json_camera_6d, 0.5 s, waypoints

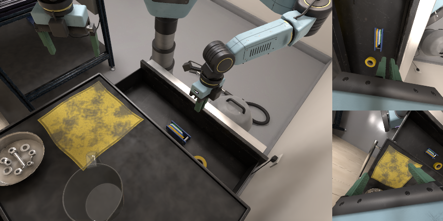R -256 -169 557, -9 54 84, 100 3 9, 110. L 119 -13 708, -12 64 76, 74 -45 50, 11. Camera 735, 9 -54 -84
{"right": {"position": [-0.256, -0.169, 0.557], "rotation": [-0.023, -0.843, 0.538, 0.996, 0.029, 0.089], "gripper": 0.110}, "left": {"position": [0.119, -0.013, 0.708], "rotation": [-0.661, -0.622, 0.420, 0.741, -0.450, 0.499], "gripper": 0.011}}

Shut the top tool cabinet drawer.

{"right": {"position": [-0.256, -0.169, 0.557], "rotation": [-0.023, -0.843, 0.538, 0.996, 0.030, 0.090], "gripper": 0.110}, "left": {"position": [0.212, -0.048, 0.764], "rotation": [-0.611, -0.614, 0.500, 0.779, -0.351, 0.520], "gripper": 0.000}}
